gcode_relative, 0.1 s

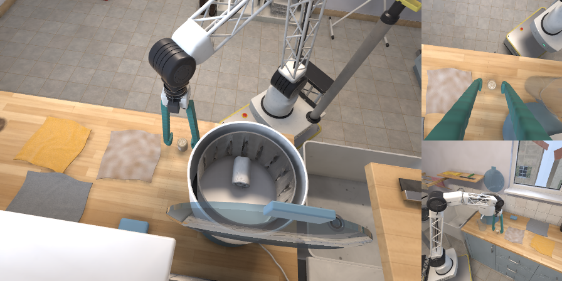R 780 37 64, 0 0 -100, -71 70 0, 80. Camera 995 444 913, -32 -35 -88, -80 60 5

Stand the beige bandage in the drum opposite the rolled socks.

G91 G1 X-0.2 Y0.1 Z-7.8 A0.0 B0.0 C0.0 S62.0
